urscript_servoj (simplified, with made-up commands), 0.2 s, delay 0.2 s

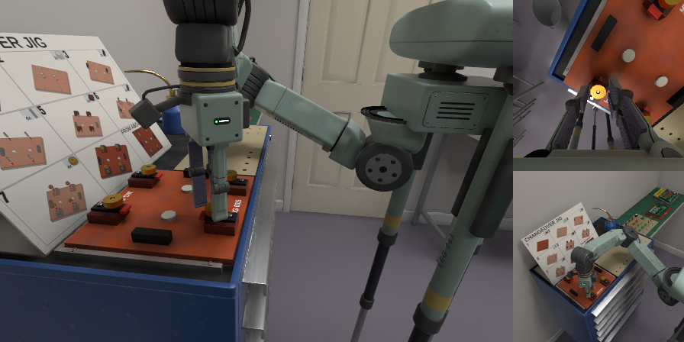R joints 17 111 -63 104 -62 109 63, 539 271 64, 0 0 -100, 56 -83 0, 32. Torso joints 575. Base. Camera 448 582 260, 9 -90 -43, -99 -11 3
servoj([0.2915, 1.9303, -1.0921, 1.8194, -1.0747, 1.9066, 1.1050])
rq_move(186)
set_torso([0.575])
set_base([0.000, 0.000, 0.0000])

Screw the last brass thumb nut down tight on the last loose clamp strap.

servoj([0.2877, 1.9285, -1.0909, 1.8178, -1.0759, 1.9122, 0.1228])
set_base([0.000, 0.000, -0.0002])
